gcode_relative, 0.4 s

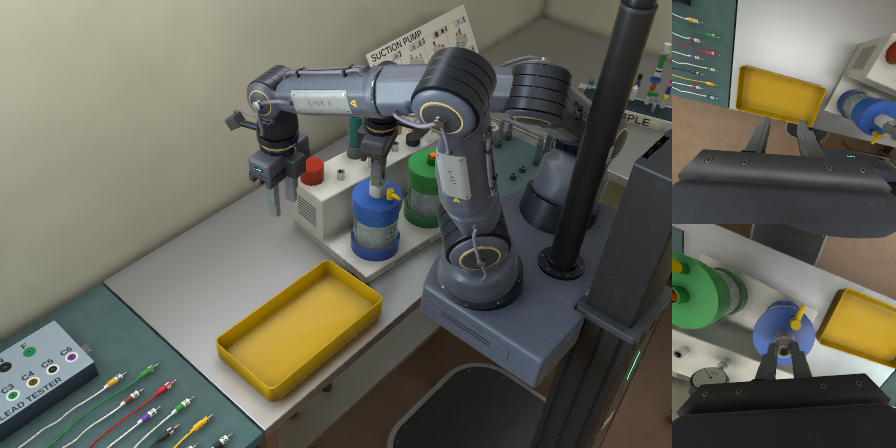R 361 102 220, 0 0 -100, -42 91 1, 19. L 350 377 324, -1 0 -100, 17 -99 0, 39. Base. Camera -383 999 1121, 52 -54 -66, -72 -70 0

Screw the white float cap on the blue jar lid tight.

T1 G91 G1 X-0.1 Y-0.8 Z0.1 A0.0 B0.1 C6.0 S31.7
